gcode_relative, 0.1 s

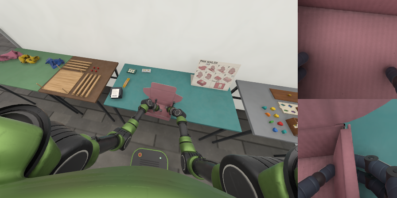R 587 -155 830, 59 -13 -80, -18 -98 3, 18, tips 0 -23 144, 12 12 146, -12 12 146. L 556 8 820, 31 -2 -95, -14 -99 -2, 108, tips 0 63 145, 12 -61 147, -12 -64 145. Base. Camera 98 9 1748, 53 7 -85, 14 -99 0

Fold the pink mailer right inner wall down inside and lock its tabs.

T1 G91 G1 X0.0 Y0.0 Z0.0 A0.0 B0.0 C0.0 S0.0
T1 M100 (index) 0.0 -1.5 -0.7
T1 M100 (middle) 0.0 -1.4 -0.3
T2 G91 G1 X0.0 Y0.0 Z0.0 A0.0 B0.0 C0.0 S105.9
